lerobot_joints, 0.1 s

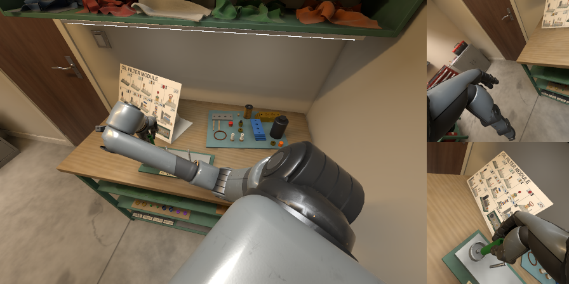R joints 25 12 -20 104 -14 -107 62, 585 -213 156, 0 0 -100, 72 -70 0, 10, tips 17 32 123, 24 57 124, 6 59 124, -14 43 56. L joints 20 47 -7 128 39 -97 36, 542 272 254, 0 0 -100, -100 0 0, 96, tips 17 13 122, 29 -106 123, 6 -107 125, -18 -107 121. Torso joints 730. Base. Head -48 48. Camera 103 -59 623, 45 -50 -74, -74 -67 0
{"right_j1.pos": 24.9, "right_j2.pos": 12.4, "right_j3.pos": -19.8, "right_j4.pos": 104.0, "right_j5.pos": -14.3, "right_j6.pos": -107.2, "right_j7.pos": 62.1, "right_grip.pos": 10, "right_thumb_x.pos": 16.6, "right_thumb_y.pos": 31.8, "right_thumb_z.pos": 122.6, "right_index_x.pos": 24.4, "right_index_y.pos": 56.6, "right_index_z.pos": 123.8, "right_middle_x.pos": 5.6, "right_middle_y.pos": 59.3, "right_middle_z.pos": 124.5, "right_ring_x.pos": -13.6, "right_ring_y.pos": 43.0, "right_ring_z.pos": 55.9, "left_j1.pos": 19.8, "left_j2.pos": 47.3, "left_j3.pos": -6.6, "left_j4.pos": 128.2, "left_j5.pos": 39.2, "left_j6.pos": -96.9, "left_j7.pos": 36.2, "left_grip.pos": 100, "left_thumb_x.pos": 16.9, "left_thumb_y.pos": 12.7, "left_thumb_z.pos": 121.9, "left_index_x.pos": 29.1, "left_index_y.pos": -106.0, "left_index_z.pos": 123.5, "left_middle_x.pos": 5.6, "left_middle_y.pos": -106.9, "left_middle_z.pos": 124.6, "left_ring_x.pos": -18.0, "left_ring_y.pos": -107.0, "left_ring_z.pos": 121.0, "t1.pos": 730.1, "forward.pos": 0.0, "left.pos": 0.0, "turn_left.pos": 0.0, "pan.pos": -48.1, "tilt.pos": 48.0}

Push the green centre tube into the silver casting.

{"right_j1.pos": 24.9, "right_j2.pos": 12.4, "right_j3.pos": -19.7, "right_j4.pos": 104.1, "right_j5.pos": -14.2, "right_j6.pos": -107.2, "right_j7.pos": 62.0, "right_grip.pos": 0, "right_thumb_x.pos": 20.0, "right_thumb_y.pos": 56.9, "right_thumb_z.pos": 112.5, "right_index_x.pos": 23.3, "right_index_y.pos": 45.0, "right_index_z.pos": 118.8, "right_middle_x.pos": 5.6, "right_middle_y.pos": 43.2, "right_middle_z.pos": 115.7, "right_ring_x.pos": -13.4, "right_ring_y.pos": 42.2, "right_ring_z.pos": 56.2, "left_j1.pos": 19.9, "left_j2.pos": 47.3, "left_j3.pos": -6.6, "left_j4.pos": 128.2, "left_j5.pos": 39.2, "left_j6.pos": -96.9, "left_j7.pos": 36.2, "left_grip.pos": 100, "left_thumb_x.pos": 16.9, "left_thumb_y.pos": 12.7, "left_thumb_z.pos": 121.9, "left_index_x.pos": 29.1, "left_index_y.pos": -106.0, "left_index_z.pos": 123.5, "left_middle_x.pos": 5.6, "left_middle_y.pos": -106.9, "left_middle_z.pos": 124.6, "left_ring_x.pos": -18.0, "left_ring_y.pos": -107.0, "left_ring_z.pos": 121.0, "t1.pos": 730.1, "forward.pos": 0.0, "left.pos": 0.0, "turn_left.pos": 0.0, "pan.pos": -48.0, "tilt.pos": 48.0}
